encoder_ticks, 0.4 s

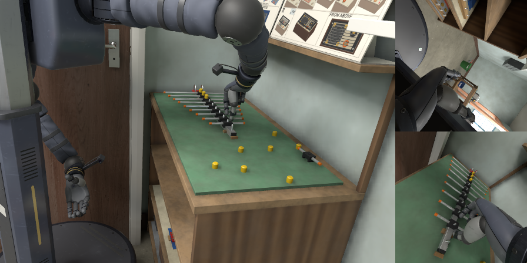R joints 90 91 -115 110 109 -36 -46, 416 -384 868, 1 0 -100, 66 75 1, 22, tips 15 22 124, 16 72 125, 6 45 68, -10 42 59, -22 41 54. L joints -6 4 -58 43 104 -70 12, 0 -103 621, -67 -57 48, 5 61 79, 96, tips 15 12 123, 21 -106 124, 4 -106 125, -13 -107 122, -28 -104 102. Torso joints 695. Base. Camera -488 -865 1217, 77 51 -38, 58 -81 9
3072,3081,743,3299,3292,1639,1523,22,15,22,124,16,72,125,6,45,68,-10,42,59,-22,41,54,1980,2089,1392,2533,3236,1255,2180,96,15,12,123,21,-106,124,4,-106,125,-13,-107,122,-28,-104,102,695,0,0,2048

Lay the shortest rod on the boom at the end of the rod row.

3126,3164,734,3301,3203,1633,1685,21,15,21,124,15,72,125,6,44,73,-10,41,65,-22,40,58,1979,2090,1392,2535,3236,1256,2182,96,15,12,123,21,-106,124,4,-106,125,-13,-107,122,-28,-104,102,695,0,0,2048
